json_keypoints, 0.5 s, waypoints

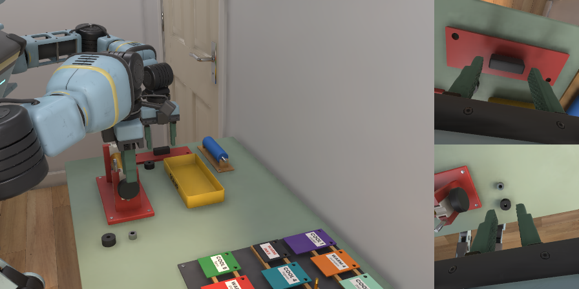R 465 -150 972, 0 0 -100, 26 -96 0, 27. L 513 276 845, 0 0 -100, 97 26 0, 63. Base. Camera 564 -938 1381, 9 91 -41, 100 -10 0
{"right": {"points": [464.7, -150.5, 1092.1, 458.7, -127.5, 972.1, 471.1, -173.0, 972.0]}, "left": {"points": [513.3, 275.5, 965.5, 553.2, 286.5, 845.6, 473.5, 265.2, 845.4]}, "base": [0.0, 0.0, 0.000]}

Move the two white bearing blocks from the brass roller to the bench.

{"right": {"points": [452.2, -91.1, 1098.4, 446.1, -68.0, 978.5, 458.4, -113.5, 978.3]}, "left": {"points": [478.2, 225.4, 1064.5, 502.1, 220.7, 944.5, 454.7, 231.3, 944.5]}, "base": [0.1, 0.1, 0.000]}
